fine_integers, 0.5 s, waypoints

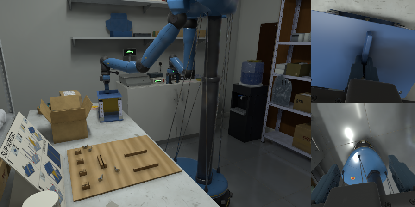R 260 -442 187, 0 0 -100, -78 -62 0, 94. L 627 128 202, 0 0 -100, 57 -82 0, 8. Base. Camera -219 1535 573, 30 -91 -28, -95 -31 0
26019,-44219,18743,28274,-13645,4,9400,62695,12818,20182,-29958,-9450,48,772,0,0,0

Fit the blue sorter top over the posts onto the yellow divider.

26028,-44228,18770,28277,-13646,9,9400,62679,12823,18868,-29963,-9452,60,0,5,34,-3
